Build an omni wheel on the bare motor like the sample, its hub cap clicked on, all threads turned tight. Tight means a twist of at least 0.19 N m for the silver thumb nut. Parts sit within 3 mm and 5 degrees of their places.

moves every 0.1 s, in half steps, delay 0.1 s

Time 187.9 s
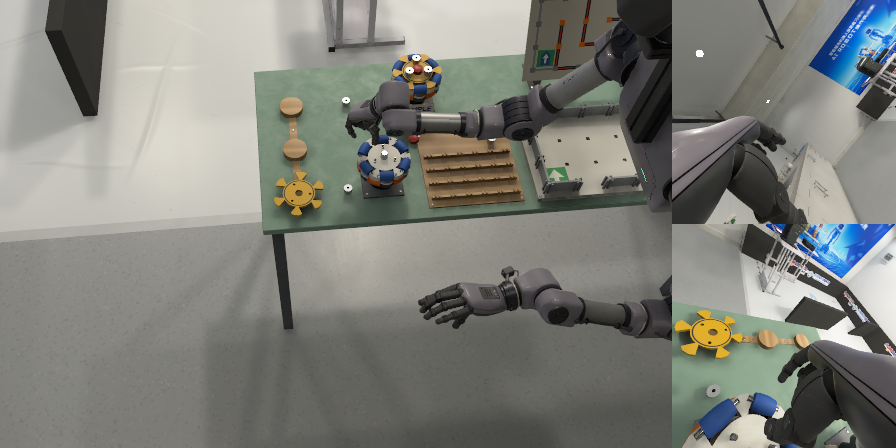C559 R523893558510599495420511559033t515514624i523580625m505544573r489541566l473538559e617846537 L562863412431565469570571493096t515512623i526395624m505394625r484394622l460398603e693857409

R500484500t500488500i501511500
R497498500502500504500t500488500i501511500
Rt500489500i501511500
Rt500489499i501509500
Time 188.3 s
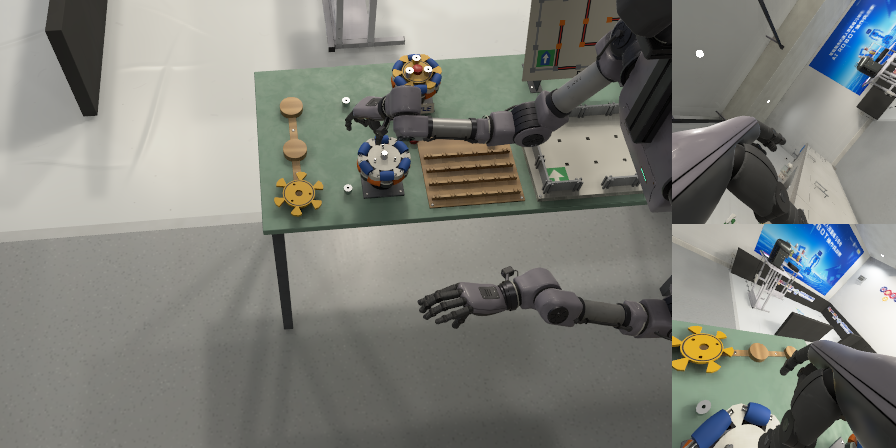C559 R523890558500600501420499560055t515499624i525594625m505544574r489541566l473538559e624850535 L562863412431565469570571493096t515512623i526395624m505394625r484394622l460398603e693857409

Rt500491498i501509499
R500500500t500494499
hold
hold
B501499501
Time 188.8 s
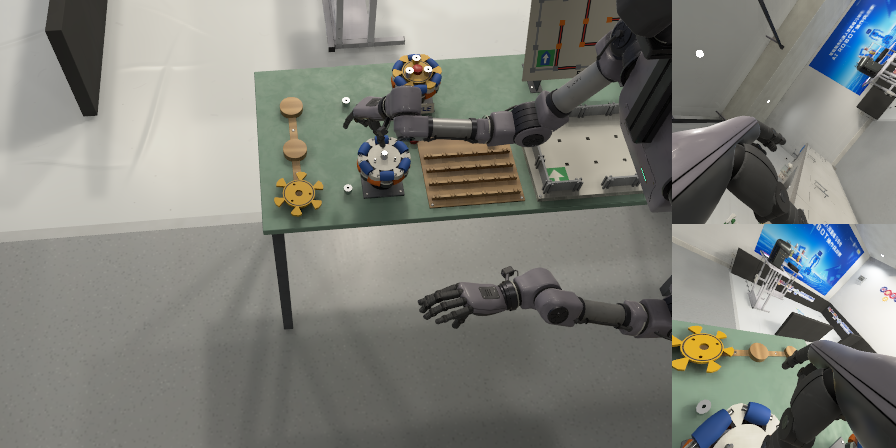C559 R523890558500600501420499560071t515488623i526604624m505544574r489541566l473538559e624850535 L562863412431565469570571493096t515512623i526395624m505394625r484394622l460398603e693857409

B507494509
B518484523
B530474538
B539466549
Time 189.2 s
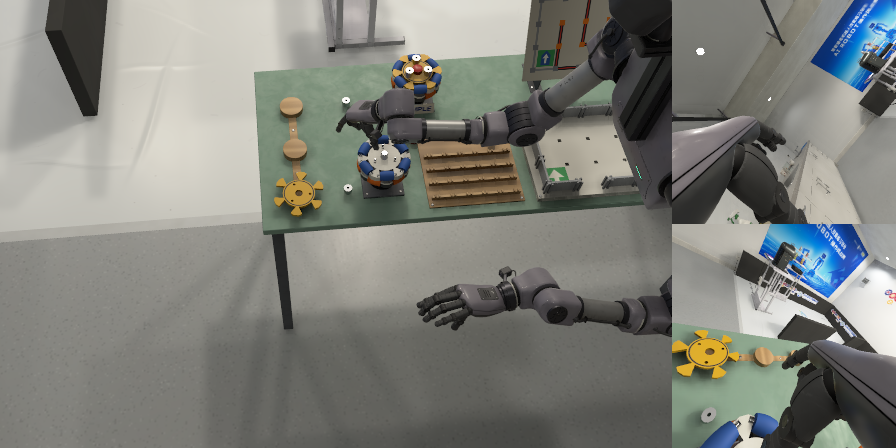C559 R516891555500600501418500557071t515488623i526604624m505544574r489541566l473538559e619850536 L560863410432565466570571496096t515512623i526395624m505394625r484394622l460398603e691857412

B545462557
B545462557
B541465552
B534471544
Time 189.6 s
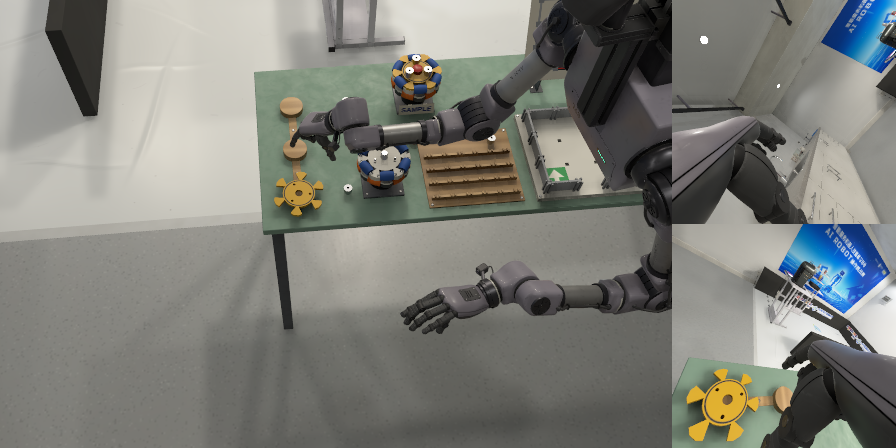C559 R485890542500600501410499543071t515488623i526604624m505544574r489541566l473538559e592850539 L552863406438565456570571507096t515512623i526395624m505394625r484394622l460398603e682857427

B524479531
B512490516
hold
hold
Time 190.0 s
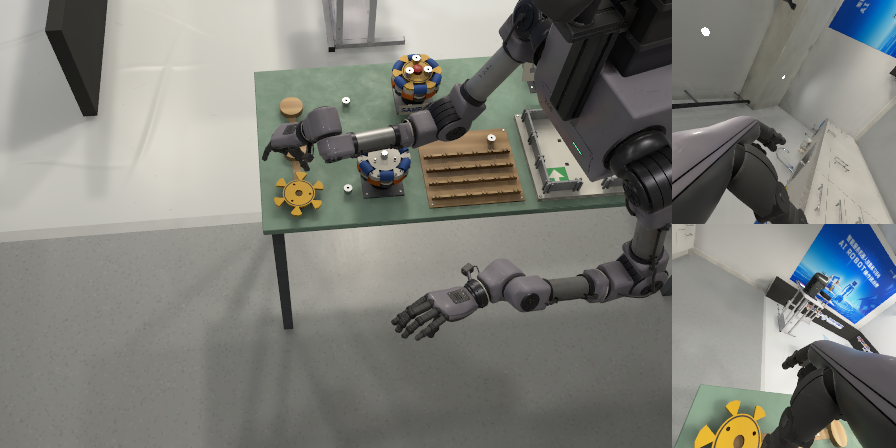C559 R470890533500600501407499536071t515488623i526604624m505544574r489541566l473538559e574850538 L548863403442565451569571513096t515512623i526395624m505394625r484394622l460398603e675857436

hold
R498498501
hold
hold
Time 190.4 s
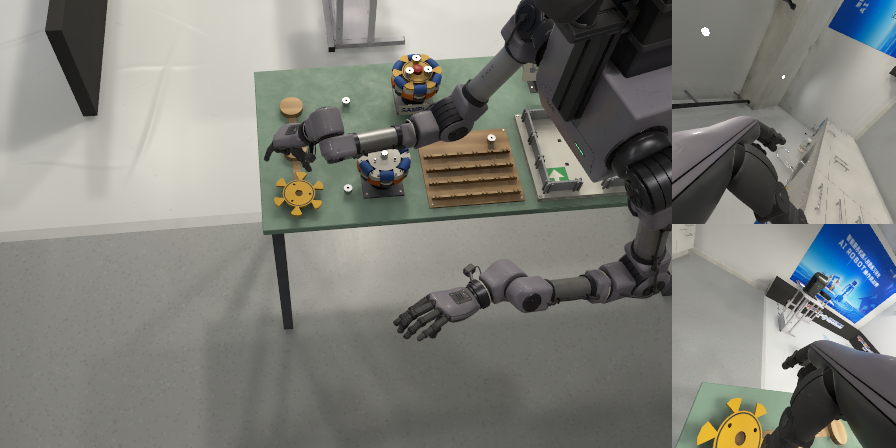C559 R472890533500600501407499536071t515488623i526604624m505544574r489541566l473538559e575850538 L549863403442565451569571512096t515512623i526395624m505394625r484394622l460398603e675857436

hold
hold
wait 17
R505524501500496500500
R510550505500492500500
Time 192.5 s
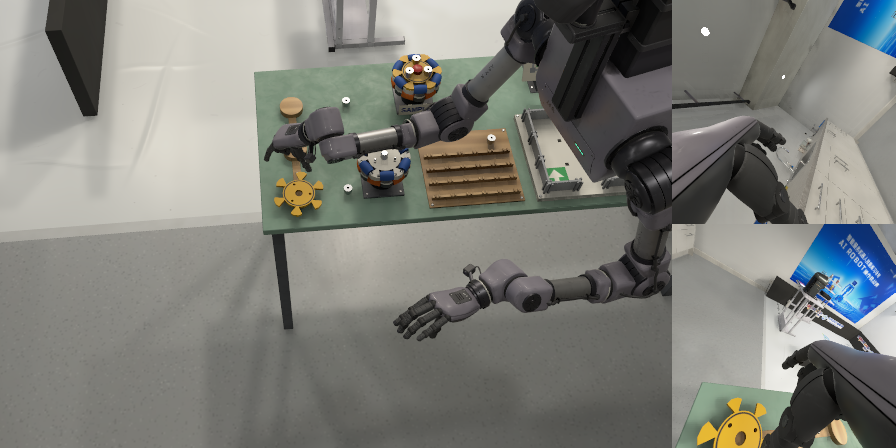C559 R472890533500600501407499536071t515488623i526604624m505544574r489541566l473538559e575850538 L549863403442565451569571512096t515512623i526395624m505394625r484394622l460398603e675857436

R519580507500486500500
R520594506498480501500
R521600508498480501500
R519592507500482500500
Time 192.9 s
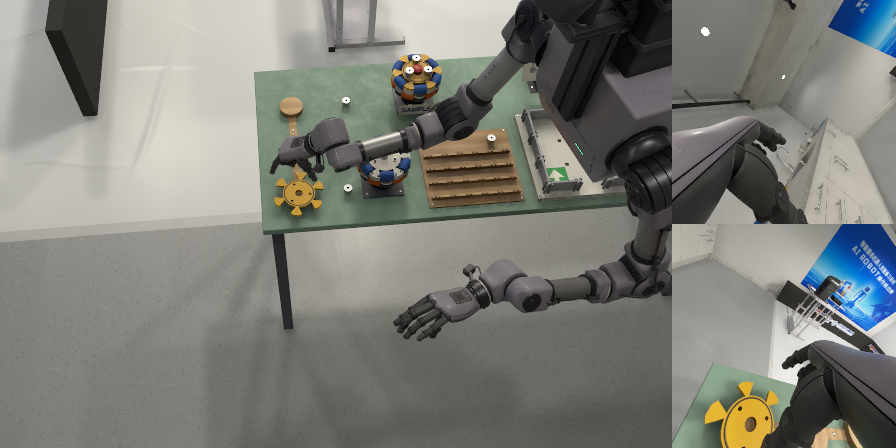C559 R475907535500600500403500525071t515488623i526604624m505544574r489541566l473538559e579852541 L549863403442565451569571512096t515512623i526395624m505394625r484394622l460398603e675857436

R513570506500486500500
R507546503
R504524502498498501500
hold
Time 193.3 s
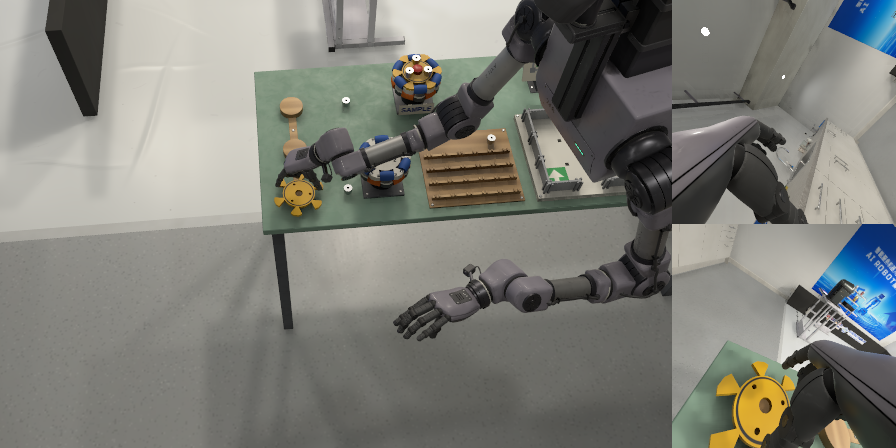C559 R478921536500600500402500517071t515488623i526604624m505544574r489541566l473538559e580853542 L549863403442565451569571512096t515512623i526395624m505394625r484394622l460398603e675857436

hold
hold
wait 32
R500518500
R500534500502498499500
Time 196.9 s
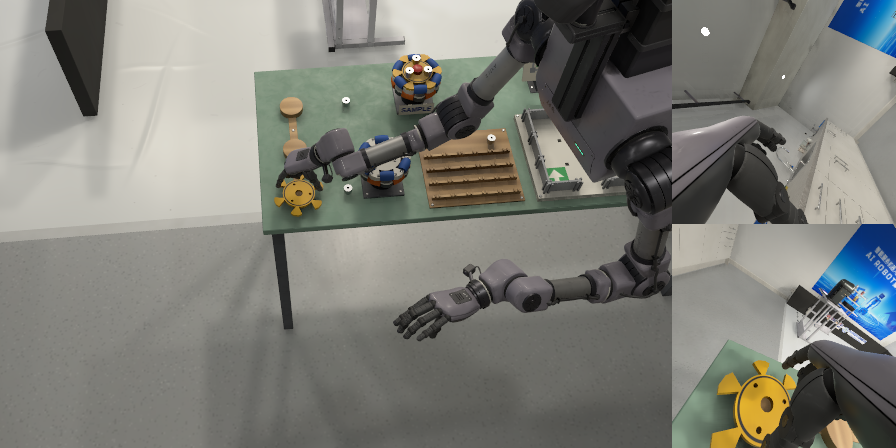C559 R478921536500600500402500517071t515488623i526604624m505544574r489541566l473538559e580853543 L549863403442565451569571512096t515512623i526395624m505394625r484394622l460398603e675857436

R499538498
R499532498500500500500
R500522500
hold
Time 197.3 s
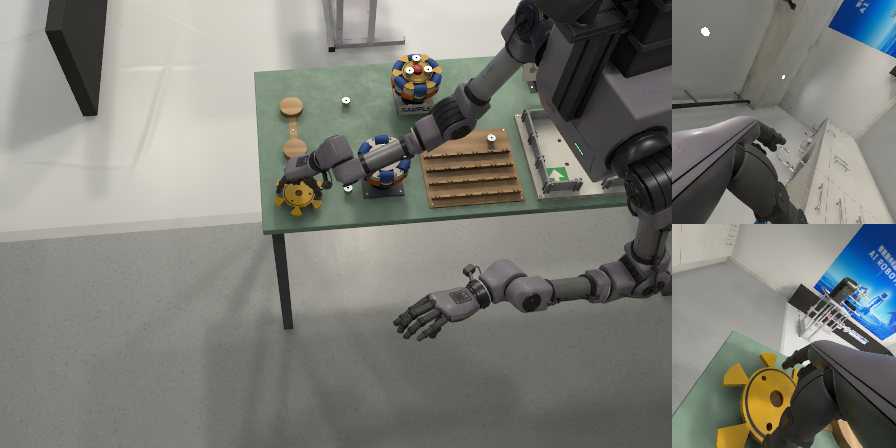C559 R478929536500600500401500517071t515488623i526604624m505544574r489541566l473538559e577852541 L549863403442565451569571512096t515512623i526395624m505394625r484394622l460398603e675857436

hold
Rt500506501i499494501
Rt500509501i499491501
hold
Rt500506500i499494500
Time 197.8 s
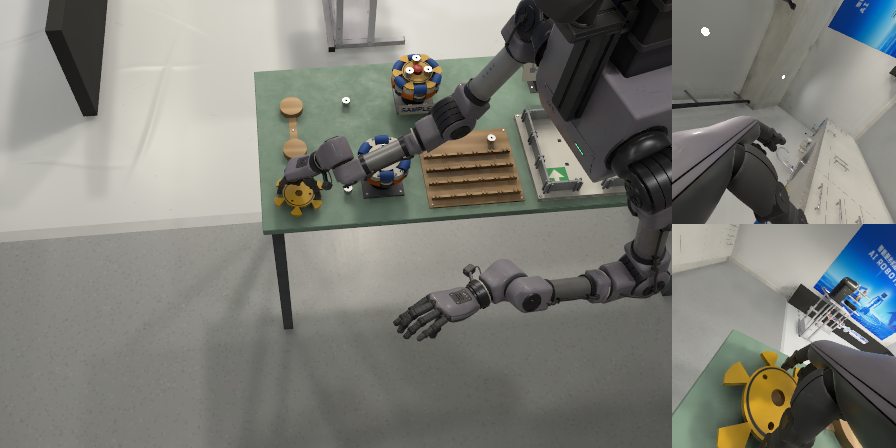C559 R478929536500600500401500517063t515493624i525599625m505544574r489541566l473538559e577851541 L549863403442565451569571512096t515512623i526395624m505394625r484394622l460398603e675857436

Rt500510502i499490502m500500499
Rt501520503i499480502m500500497r500500497l500500498
Rt502529502i498471501
R500498500m500500497r500500497l500500497
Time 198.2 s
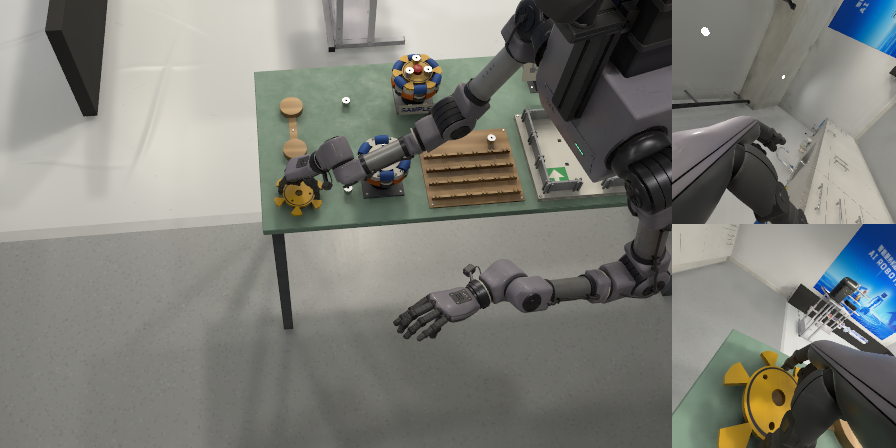C559 R478929536500600500401500517060t514495624i525597626m505544573r489541565l473538559e577851541 L549863403442565451569571512096t515512623i526395624m505394625r484394622l460398603e675857436

R500494500i498471500m500500497r500500497
R500476500m500500497l500500498
R500454500t504528501i498472500m500500497r500500497l500500498
R500430500500502500500
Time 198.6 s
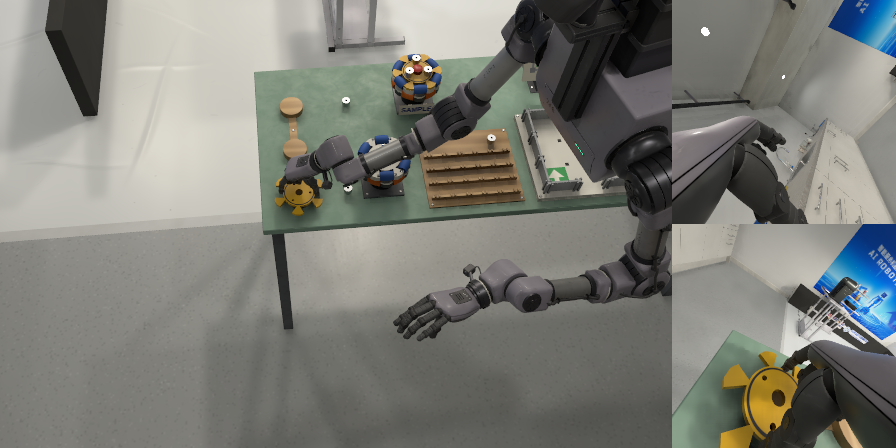C559 R478927536500600500401500517058t513496625i525596626m505544569r489541561l473538556e578852541 L549863403442565451569571512096t515512623i526395624m505394625r484394622l460398603e675857436

R503412501500506500500m500500497r500501497l500501498
R515402505500510500500
R535404511500514500500t505528501m500500497r500501498l500501498
R563422518499516498500
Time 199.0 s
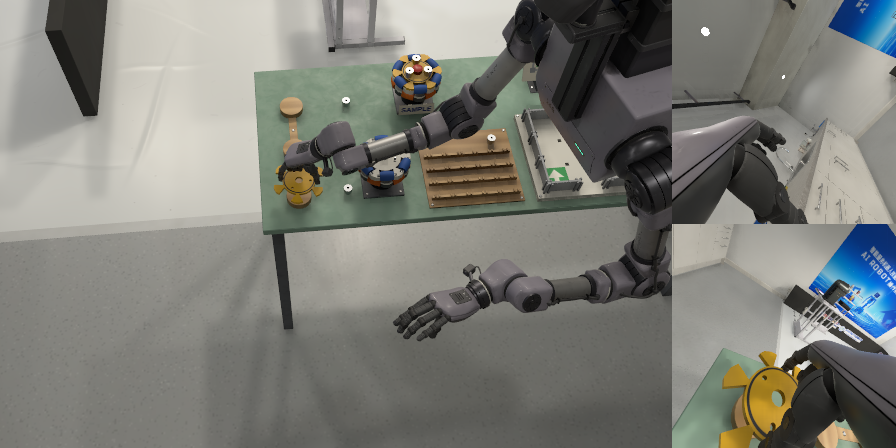C559 R479910536500600500402500521058t513496625i525596626m505544566r488541558l473538553e583854544 L548863403442565451569571512096t515512623i526395624m505394625r484394622l460398603e675857436

R586446522499516498500m500501498r500501498l500501498
R601474527501516497500
R609490529502516499500
R609496529500516500500
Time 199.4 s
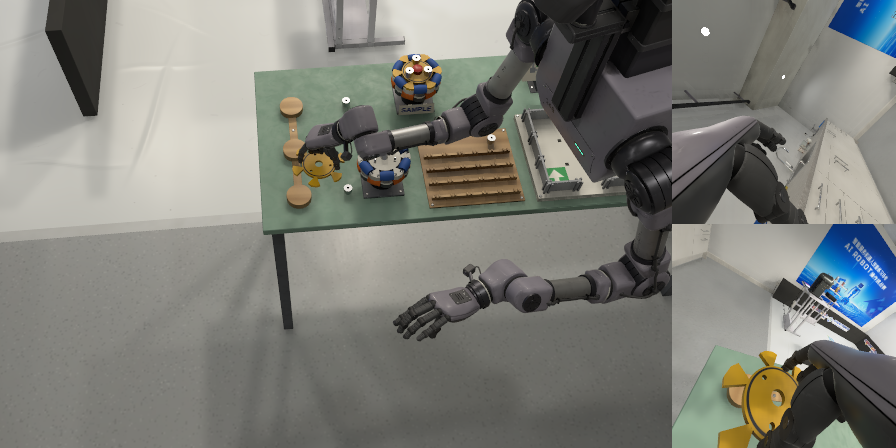C559 R495898540500600500405500532059t514496625i525596626m505545563r488542556l472539551e598858549 L548863403442565451569571512096t515512623i526395624m505394625r484394622l460398603e675857436

R612498530499518498500
R609498529501518497500
R605498527501516497500
R597500525500512500500
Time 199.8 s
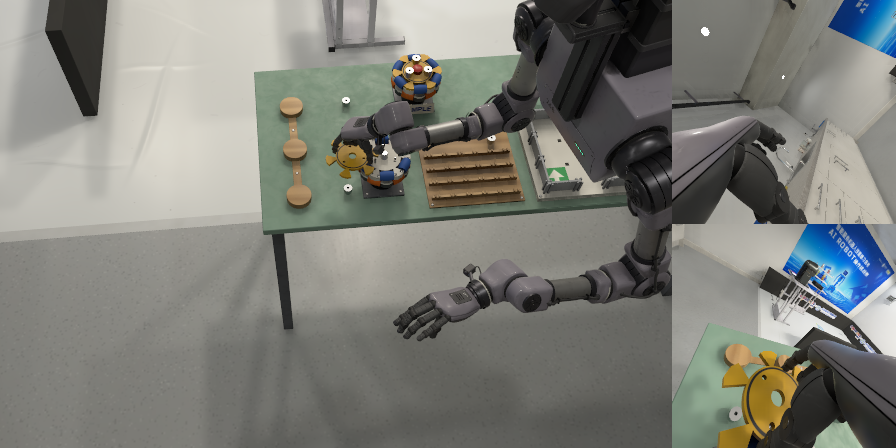C559 R518897547500600500410500543059t514496625i525596626m505545563r488543556l472539551e620859554 L549863403442565451569571512096t515512623i526395624m505394625r484394622l460398603e675857436

R585500523500510500500
R560502517
R540504511499504498500
R519504505
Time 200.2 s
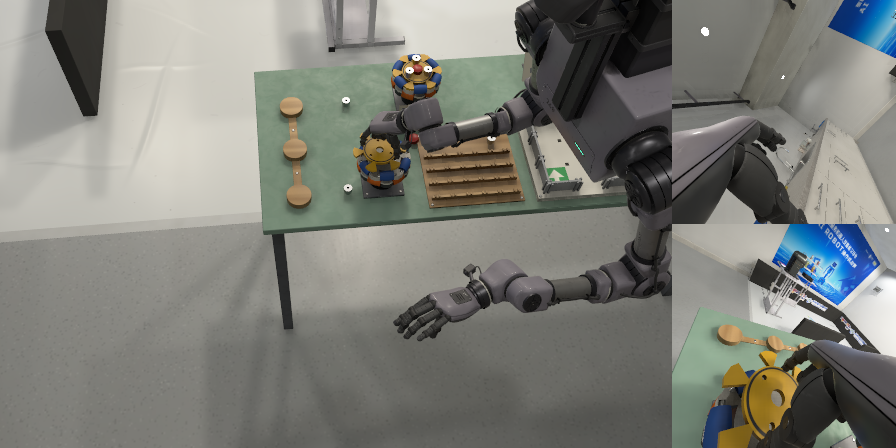C559 R536897551500600500413500549059t514496625i525596626m505545563r488543556l472539551e637856557 L549863403442565451569571512096t515512623i526395624m505394625r484394622l460398603e675857436

hold
hold
hold
hold
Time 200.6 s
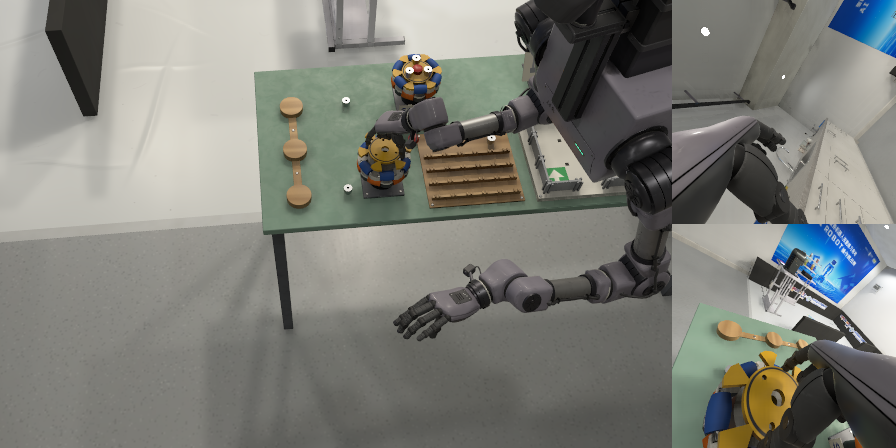C559 R538898552500600500414500550059t514496625i525596626m505545563r488543556l472539551e639855557 L549863403442565451569571512096t515512623i526395624m505394625r484394622l460398603e675857436

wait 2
R500502500502502499500
R500504500503508501500
R500506500503508501500
R500508500
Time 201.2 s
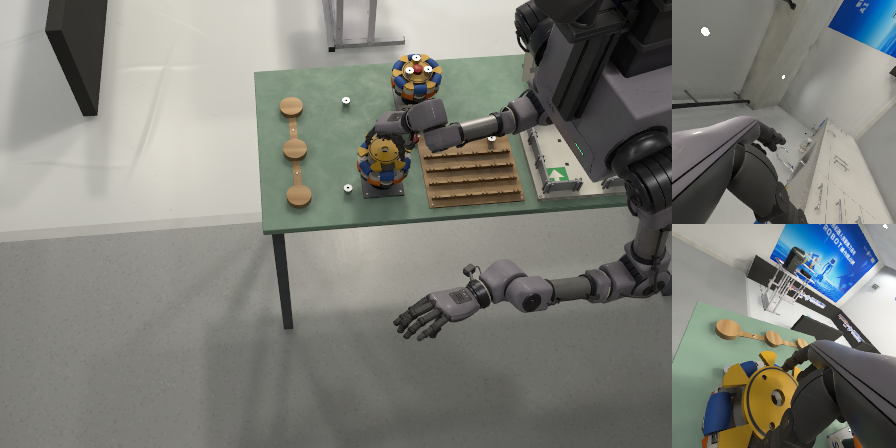C559 R538898552500600501415500552059t514496625i525596626m505545563r488543556l472539551e639855556 L549863403442565451569571512096t515512623i526395624m505394625r484394622l460398603e675857436

R500510500
R500510500
R500510500
R501510502
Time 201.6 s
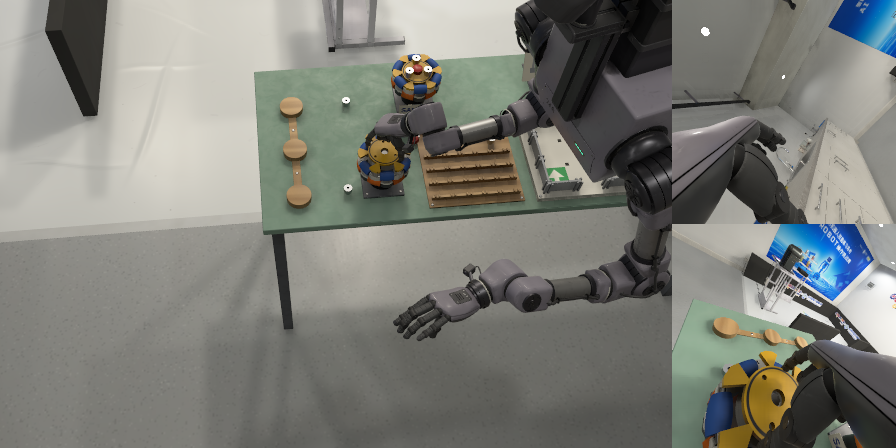C559 R538900552500600501416500554059t514496625i525596626m505545563r488543556l472539551e639856555 L549863403442565451569571512096t515512623i526395624m505394625r484394622l460398603e675857436

R501510502
R500510500
R500508500
R500500500
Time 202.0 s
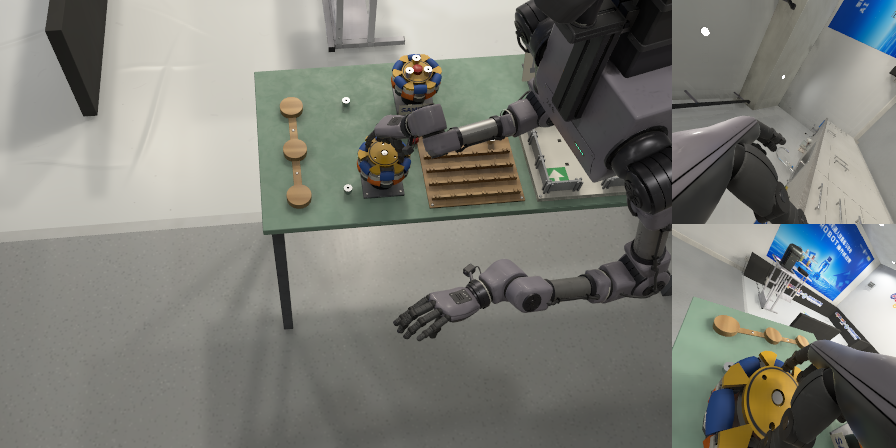C559 R538902552500600501416499554059t514496625i525596626m505545563r488543556l472539551e639855555 L549863403442565451569571512096t515512623i526395624m505394625r484394622l460398603e675857436

hold
hold
hold
hold
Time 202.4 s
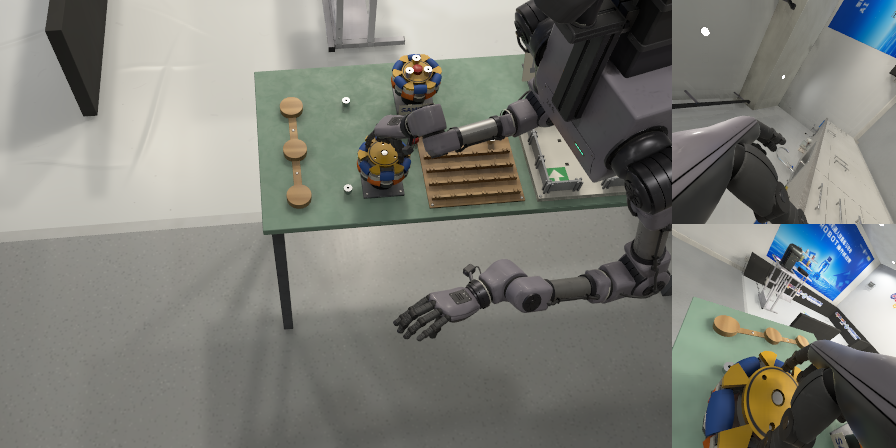C559 R538902552500600501416499554059t514496625i525596626m505545563r488543556l472539551e639855556 L549863403442565451569571512096t515512623i526395624m505394625r484394622l460398603e675857436

hold
Rt504527501i498473500m500500499l500501500
R502500499t502513501i499487501
Rt500499500i500500501m500500501l500499500
Ri500501500m500500501l500499500
hold
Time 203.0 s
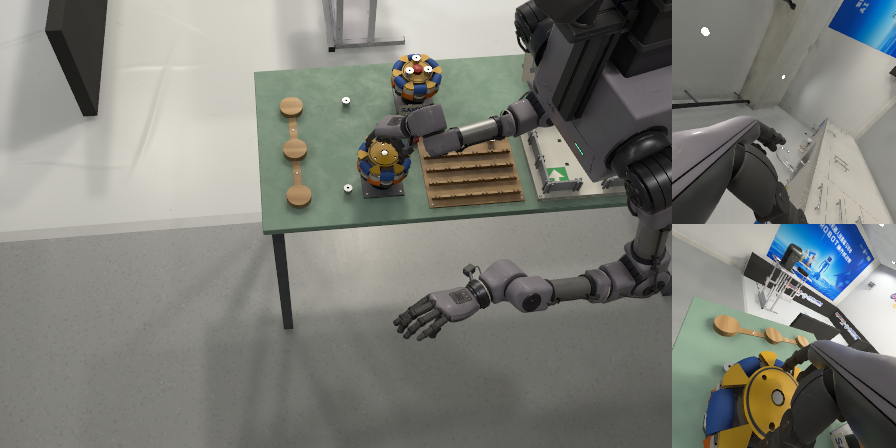C559 R538902552500600501416500554060t514495624i525597626m505545563r488543556l472540551e639855555 L548863403442565451569571512096t515512623i526395624m505394625r484394622l460398603e675857436

Rt500500501i500501500
R500500500t500499500i500501500
Rt500496499i500504500
Ri500505499
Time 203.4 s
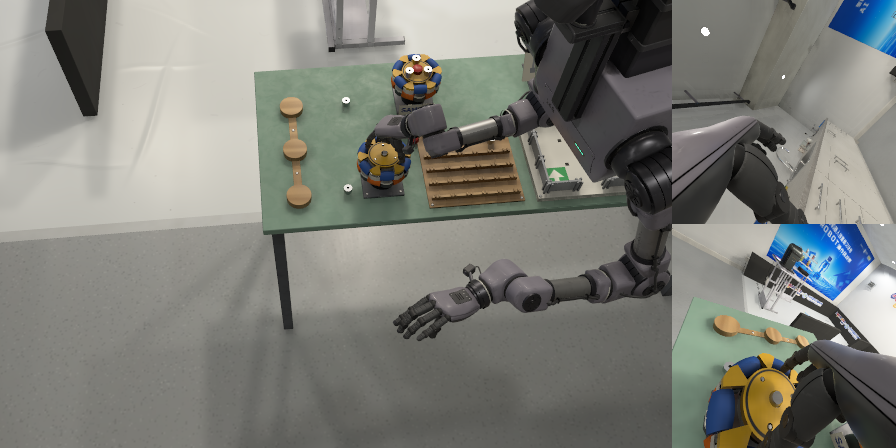C559 R538902552500600501416500554063t514494625i525598626m505545564r488543556l472539551e639855555 L549863403442565451569571512096t515512623i526395624m505394625r484394622l460398603e675857436

hold
Rt501500500i500501500
Rt500501500
hold
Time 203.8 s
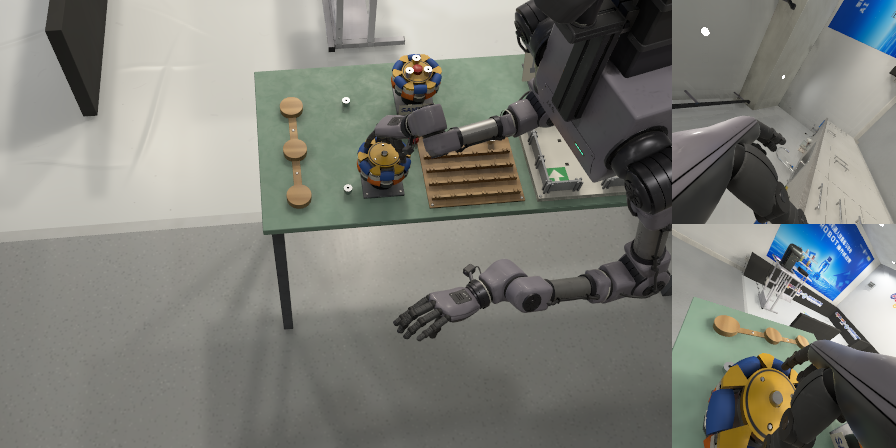C559 R538902552500600501416500554068t514490624i526603625m505545564r488543556l472539551e639855555 L549863403442565451569571512096t515512623i526395624m505394625r484394622l460398603e675857436

Ri500499500
Ri500499500
hold
hold
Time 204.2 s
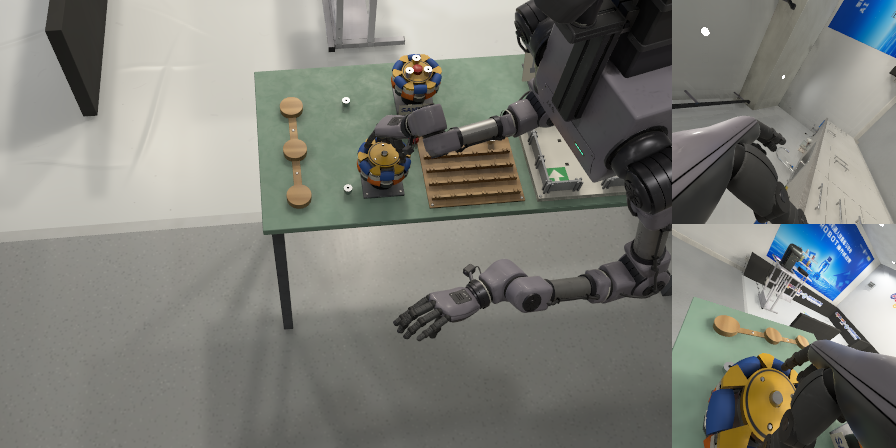C559 R538902552500600501416500554067t514491624i525601626m505545564r488543556l472539551e639855555 L549863403442565451569571512096t515512623i526395624m505394625r484394622l460398603e675857436

hold
hold
hold
hold
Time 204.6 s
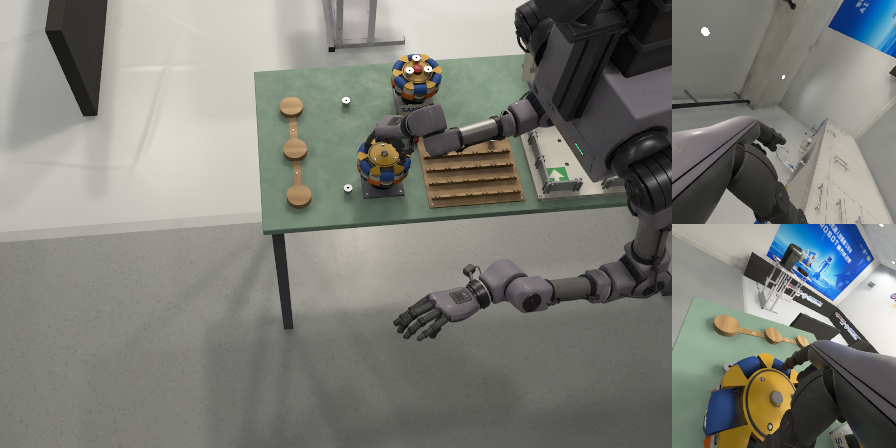C559 R538902552500600501416500554067t514492624i526601625m505545564r488543556l472539551e639855555 L549863403442565451569571512096t515512623i526395624m505394625r484394622l460398603e675857436

hold
hold
hold
hold
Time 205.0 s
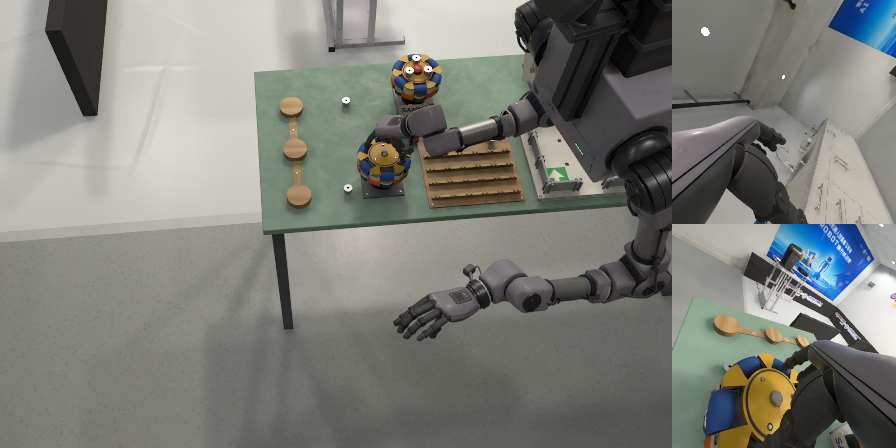C559 R538902552500600501416500554067t514492624i526601625m505545564r488543556l472539551e639855555 L549863403442565451569571512096t515512623i526395624m505394625r484394622l460398603e675857436

hold
hold
hold
hold
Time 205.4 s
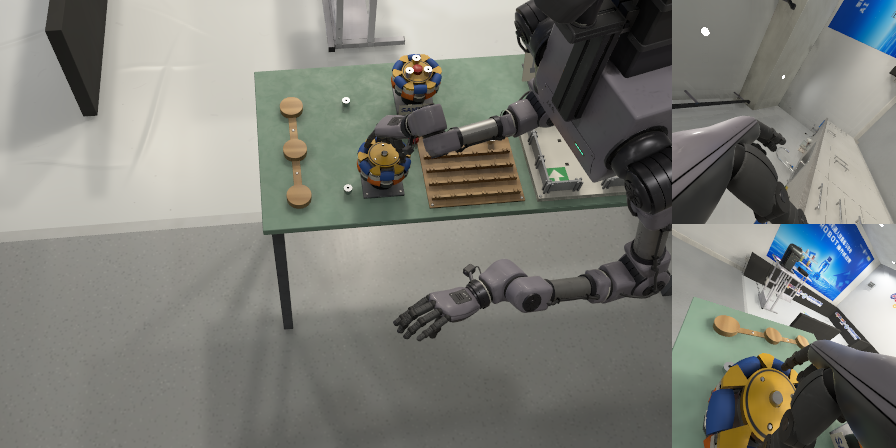C559 R538902552500600501416500554067t514492624i526601625m505545564r488543556l472539551e639855555 L549863403442565451569571512096t515512623i526395624m505394625r484394622l460398603e675857436

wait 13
Rt500501501i500499501
R500494500t500497499i500503499m500499504r500499504l500499503
R500490500m500499507r500498506l500499504
R500488500t501497499m500499507r500497507l500500506
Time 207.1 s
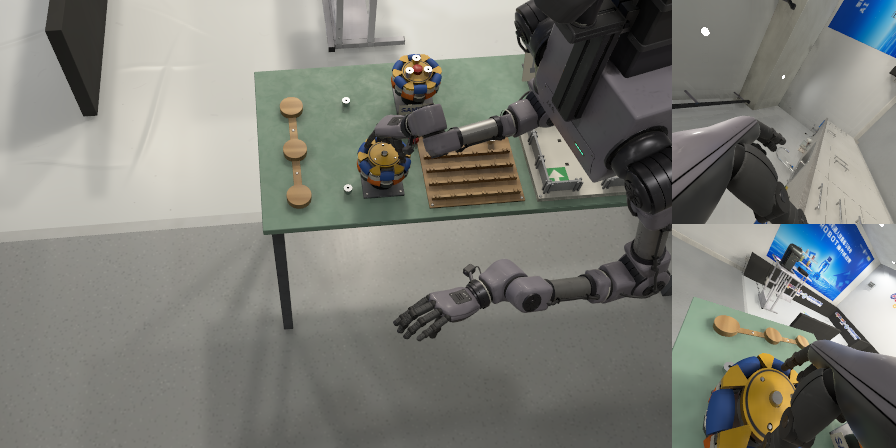C559 R538901552500600501416500554067t514491624i526601626m505544564r488542556l473539552e639855555 L549863403442565451569571512096t515512623i526395624m505394625r484394622l460398603e675857436

R500490500500506500500t501498500m500500506r500499506l500499505
R502494499498520501500i500501500m500500504r500500504l500499504
R501498497498530501500r500500503
R501500497499534498500
